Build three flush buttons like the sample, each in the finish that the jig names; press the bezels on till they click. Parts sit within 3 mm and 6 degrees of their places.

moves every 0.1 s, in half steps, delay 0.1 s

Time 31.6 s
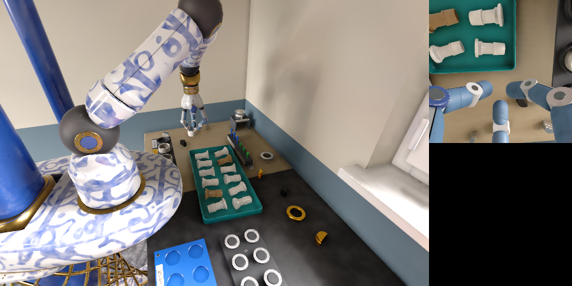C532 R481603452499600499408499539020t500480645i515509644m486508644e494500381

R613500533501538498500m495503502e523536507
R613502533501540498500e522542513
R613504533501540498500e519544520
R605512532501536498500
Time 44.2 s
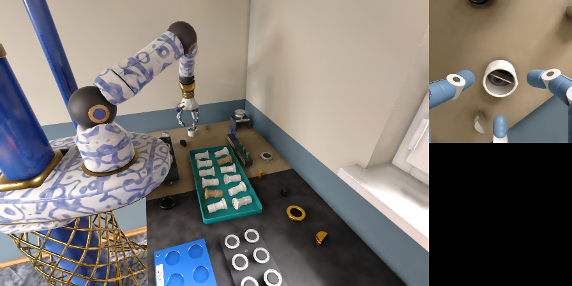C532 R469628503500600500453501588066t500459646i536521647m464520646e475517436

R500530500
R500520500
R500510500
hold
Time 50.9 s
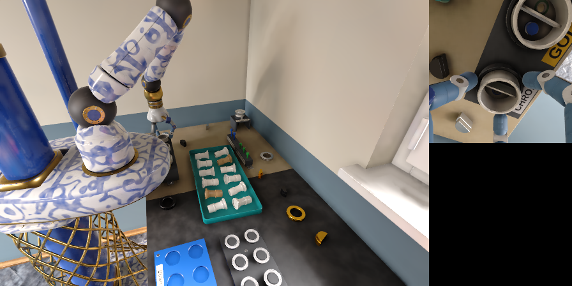C532 R439620462501600501402501482057t500463646i532518647m469518646e474497418

R503462499500502500500t500511500i490495500m509495500
R518444500500508500500t500512500i490494500m509495500
R540434504500518500500t500505500i497498500m503498500e503472439
R573444509500532500500t500505499i494496498m506497499
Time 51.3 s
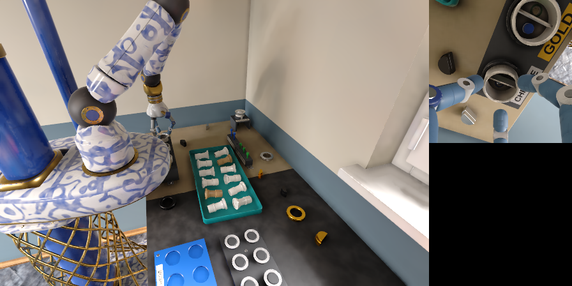C532 R441613462501600501401501485041t500472647i524514647m475515646e473493412

R600462514499544502500t500502500i498499500m501499500
R616480519499550502500t500503500i497498500m503498500
R618492518500552500500t500503499i496498499m504498499
R621496517501554498500t500510496i488493494m512493495e526522484
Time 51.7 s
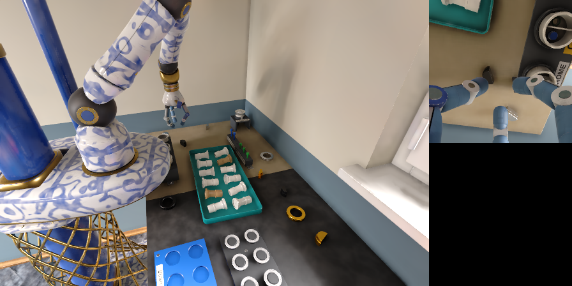C532 R461603465500600501401500515033t500476646i521512646m478513646e477491401

R621498517501554498500t500501500i499500500m500500501
R621500517500554500500t500504499i495497498m505497498
R620500519500554500500t500495503i506504504m495503503
R620500519501554498500
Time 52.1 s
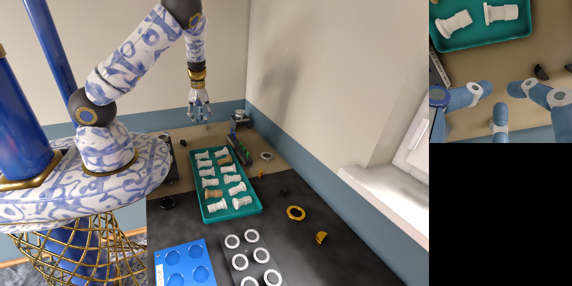C532 R487603468499600500415499553021t500481645i515509644m483510645e483497399

R621504517501554498500i505503502
R610512516501548498500
R595520515501542498500t500499500e525550521
R565530512501530498500
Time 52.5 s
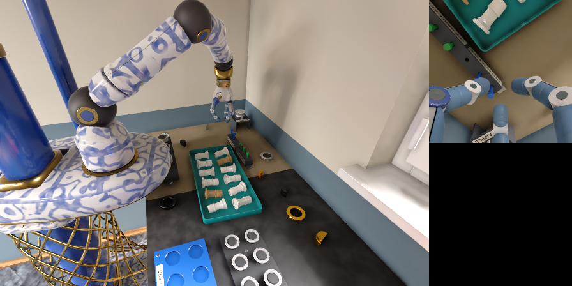C532 R513604472499600500442499581029t500478647i519511646m480511646e488506402

R537538507501516498500
R514530503
R502516501
R500504500499500497500
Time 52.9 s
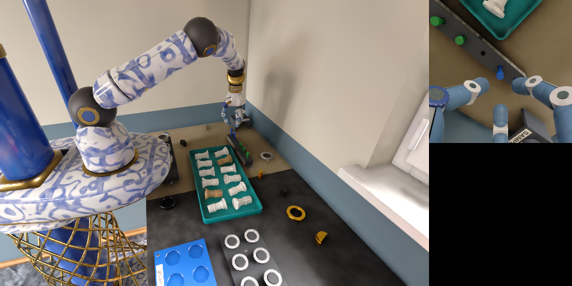C532 R523611474499600500455499589030t500477647i520512646m480511646e492514406

hold
hold
hold
R499514502
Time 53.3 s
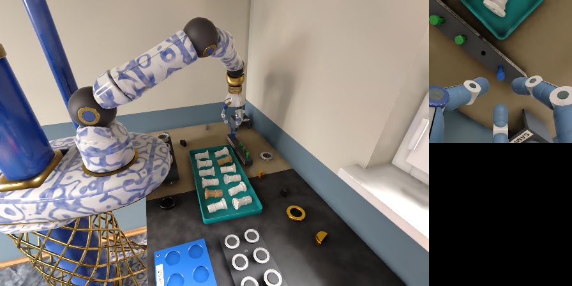C532 R523612474500600500455500589030t500477647i520512646m480511646e492514406

R499528502
R501538503
R499542502
R499536502503500499500
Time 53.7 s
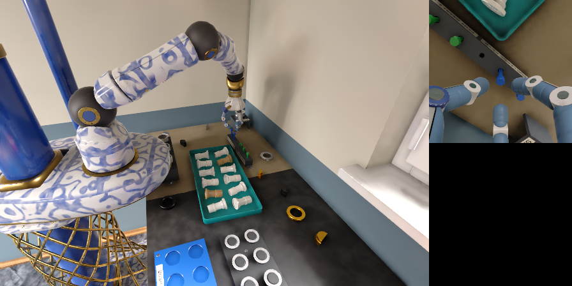C532 R523617474500600500455500589030t500477647i520512646m480511646e493517407

R500528500
R501518498
R500510500
R500504500
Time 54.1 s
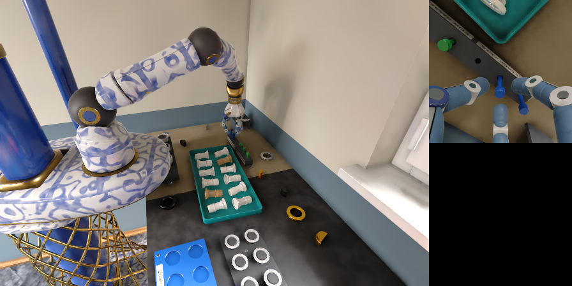C532 R523624474500600501455500589030t500477647i520512646m480511646e494520408

hold
hold
Rt500503500i498499500m502499500
Rt500506500i496498500m504498500
hold
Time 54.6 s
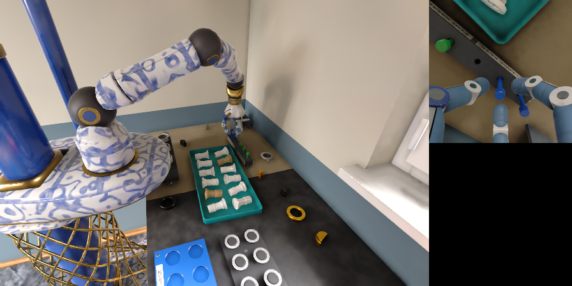C532 R523624474501600501455500589028t500478647i519511646m481511647e494520408

Rt500506500i496498500m504497500
Rt500506500i496497500m504497500
Rt500505500i496497500m504497500
Rt500506500i496497500m505498500
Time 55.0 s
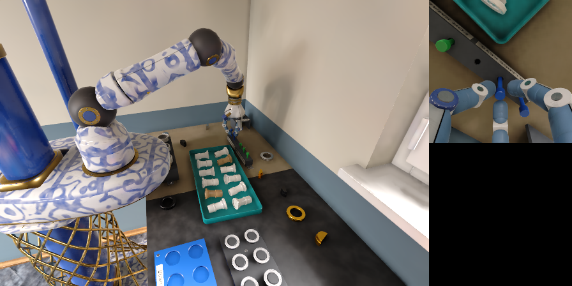C532 R523624474501600501455500589015t500486647i514508647m486508647e494520408

Rt500506500i496498500m505498500
Rt500506500i496498500m505498500
Rt500503498i496498498m504497498
Rt500507495i490494494m510494494
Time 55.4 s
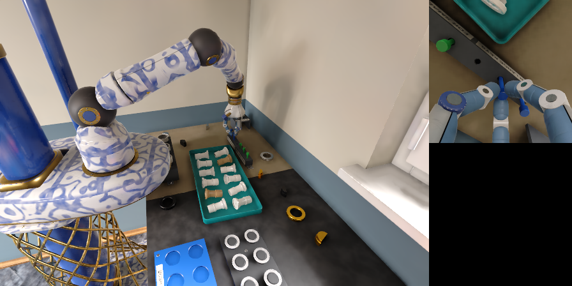C532 R523624474501600501455500589008t500491648i512507647m489507648e494520408

Rt500512492i484491489m516490489
R500498500i484491490m516490489
R500484500
R500466500m516491490
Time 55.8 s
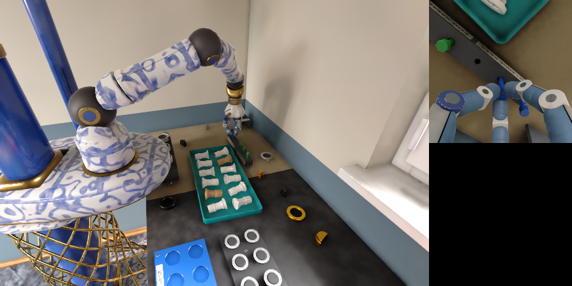C532 R523624474500600501455500589006t500491646i511506646m490506646e494520408

R498444499m516492490
R496424500
R477408497e479448479
R454404493e472438475
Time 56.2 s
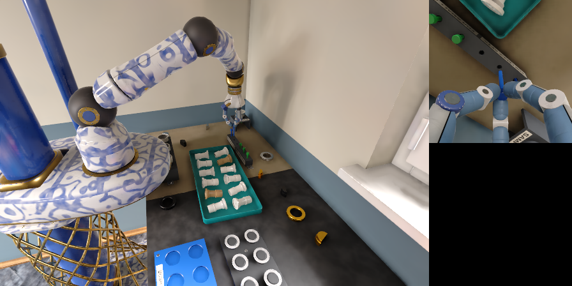C532 R522610474501600501455499589006t500491646i511506646m490506646e492513406

R425422490497500501500e462432477
R403446488
R391466486
R385482484
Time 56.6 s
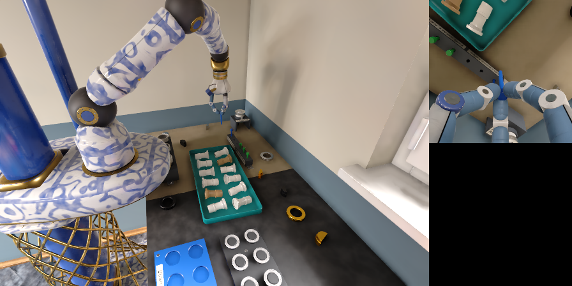C532 R505595472501600501455500589006t500491646i511506646m490506646e483499401

R383494485
R382500486
R382502486e458466504
R383502485e459470507
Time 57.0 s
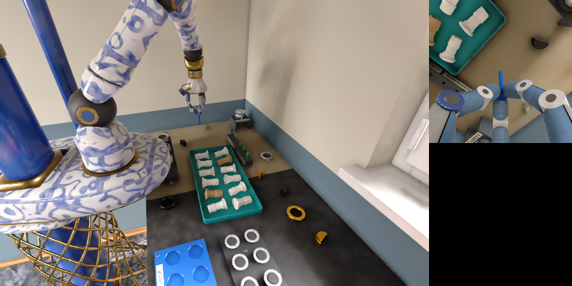C532 R479593469501600501455500589006t500491646i511506646m490506646e472487400

R383504485e457474510
R385506486498500504500
R388512487
R399518488499500502500
